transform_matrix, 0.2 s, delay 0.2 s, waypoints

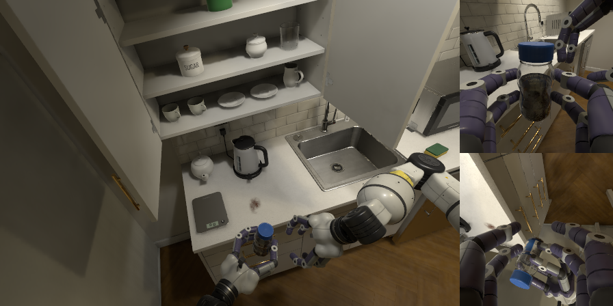R 588 11 1016, 47 28 -84, -83 47 -30, 66, tips 30 -46 234, 29 46 234, -29 46 234, -29 -46 234. L 680 122 1007, 40 -89 -21, -92 -38 -13, 69, tips 29 46 234, 29 -49 234, -29 -49 234, -29 46 234. Camera 267 352 1981, 68 -27 -68, -49 -86 -15
right matrix: -0.307 -0.830 0.465 0.588 -0.839 0.466 0.279 0.011 -0.449 -0.305 -0.840 1.016; gripper: 0.066; thumb: 0.030 -0.046 0.234; index: 0.029 0.046 0.234; middle: -0.029 0.046 0.234; ring: -0.029 -0.046 0.234
left matrix: -0.041 -0.916 0.398 0.680 -0.244 -0.377 -0.893 0.122 0.969 -0.134 -0.208 1.007; gripper: 0.069; thumb: 0.029 0.046 0.234; index: 0.029 -0.049 0.234; middle: -0.029 -0.049 0.234; ring: -0.029 0.046 0.234

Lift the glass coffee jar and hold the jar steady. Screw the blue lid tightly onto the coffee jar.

right matrix: -0.313 -0.832 0.458 0.588 -0.843 0.465 0.269 0.011 -0.437 -0.302 -0.847 1.016; gripper: 0.067
left matrix: -0.028 -0.894 0.447 0.723 -0.234 -0.429 -0.872 0.097 0.972 -0.129 -0.197 1.097; gripper: 0.056; thumb: 0.029 0.019 0.226; index: 0.029 -0.011 0.223; middle: -0.029 -0.010 0.222; ring: -0.029 0.011 0.224
